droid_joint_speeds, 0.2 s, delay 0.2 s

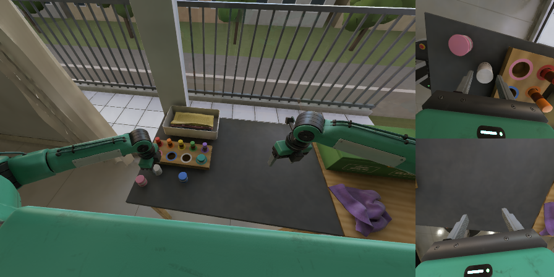R joints 70 60 -85 124 74 -85 51, 456 -261 180, 0 0 -100, 23 -97 0, 80. L joints 46 59 -75 116 60 -79 -33, 448 287 56, -1 0 -100, 100 1 -1, 55. Torso joints 640. Base. Head 5 52. Camera 129 7 722, 61 5 -79, 9 -100 0

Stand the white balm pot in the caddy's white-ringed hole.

[0.00, 0.00, 0.00, 0.00, 0.00, 0.00, 0.00, 0.27, -0.04, -0.03, -0.02, -0.06, -0.05, 0.05, -0.01, 0.50, 0.000, 0.000, 0.000, 0.00, 0.00, 0.00]
